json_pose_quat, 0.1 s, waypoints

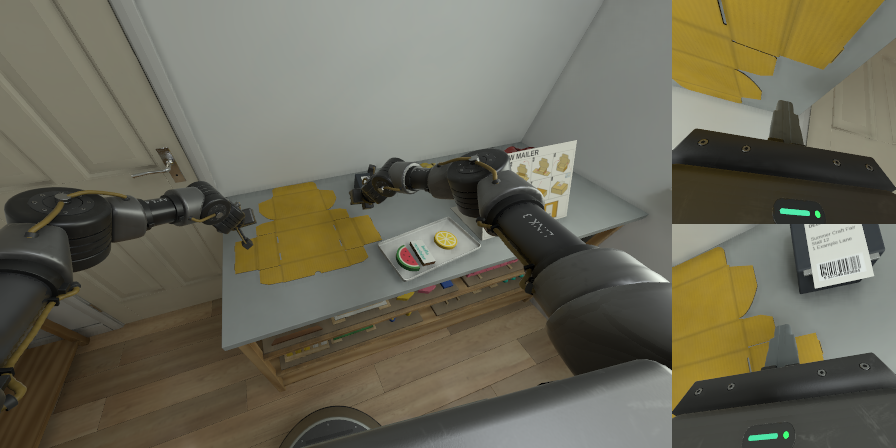R 796 -238 914, 64 5 -77, 2 -100 -5, 0. L 758 192 914, 64 5 -77, -15 99 -6, 0. Base. Head -11 46. Camera 127 -16 1514, 68 -13 -72, -19 -98 0
{"right": {"position": [0.796, -0.238, 0.914], "rotation": [0.028, -0.941, 0.000, -0.338], "gripper": 0.000}, "left": {"position": [0.758, 0.192, 0.914], "rotation": [0.339, -0.081, 0.937, -0.001], "gripper": 0.000}, "base": [0.000, 0.000, 0.000], "head": [-0.195, 0.807]}

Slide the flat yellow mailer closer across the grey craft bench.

{"right": {"position": [0.817, -0.232, 0.854], "rotation": [0.031, -0.931, 0.001, -0.363]}, "left": {"position": [0.778, 0.188, 0.854], "rotation": [0.365, -0.082, 0.928, 0.000]}, "head": [-0.200, 0.807]}
